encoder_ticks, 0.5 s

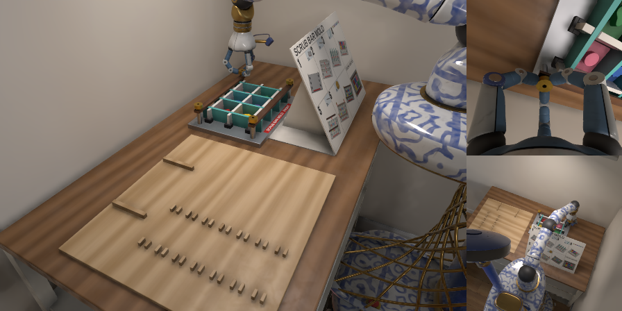R joints -1 72 -30 46 31 68 -104, 689 -108 70, 1 0 -100, 14 99 0, 20, tips 0 -18 132, 16 9 132, -16 9 132. Torso joints 573. Base. Camera 173 880 522, 40 -71 -59, -88 -48 -2
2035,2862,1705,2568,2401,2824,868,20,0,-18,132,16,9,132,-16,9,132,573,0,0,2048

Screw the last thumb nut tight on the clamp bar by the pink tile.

2003,2882,1607,2568,2502,2845,1498,5,0,-14,130,9,6,128,-9,5,128,574,0,0,2048
